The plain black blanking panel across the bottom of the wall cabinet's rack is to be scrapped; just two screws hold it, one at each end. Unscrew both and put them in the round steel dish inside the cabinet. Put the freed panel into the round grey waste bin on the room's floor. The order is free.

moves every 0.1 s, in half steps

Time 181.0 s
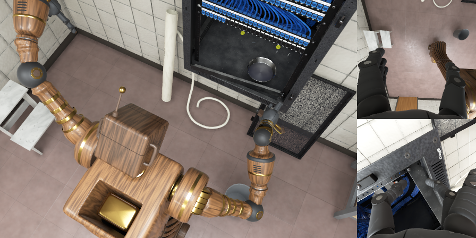C566 R604838417542531585459590487038t500471645i523603629m500527647r477598633e571868298 L363766481500600500588500452126t500576645i523426647m500426647r477426647e359740402

R526504502486494446500t500506500m500495500
R523504503489496454500t500506500m500495500
R518504504491498464500t500506500m500495500
R516502512495500479500t500504499m500496499
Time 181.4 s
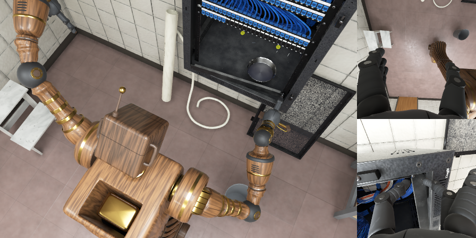C566 R609838418548524584489597479026t500477645i523603629m500521647r477598633e568871297 L363766481500600500588500452126t500576645i523426647m500426647r477426647e359740402

R514500520t500513496i500498502m500482494r500502498
R508498515t500505498i500499500m500494498r500504496
Rt500511496i500497503m500486495r500502498
R498500499t500496501i500501499m500508503r500507493
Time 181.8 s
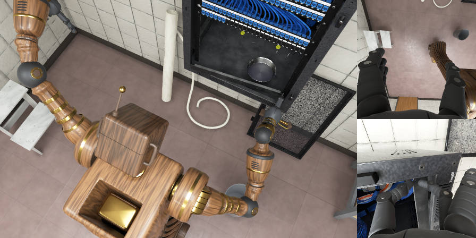C566 R610838421549523584490597479006t500486642i523599632m500509643r477597634e567873302 L363766481500600500588500452126t500576645i523426647m500426647r477426647e359740402

Rt500495502i500504497
Ri500503497
Rr500504496
R504500506r500504496
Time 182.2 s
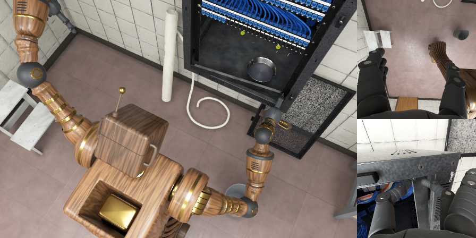C566 R610838420549523584490597479021t500480645i523600631m500519646r477599632e567873302 L363766481500600500588500452126t500576645i523426647m500426647r477426647e359740402

R508500515i500503497
R509500518t500502499i500502498m500497499r500504497
R508500515t500506498i500501499m500492497r500502498
R506498510t500501500i500502498m500498500r500504497
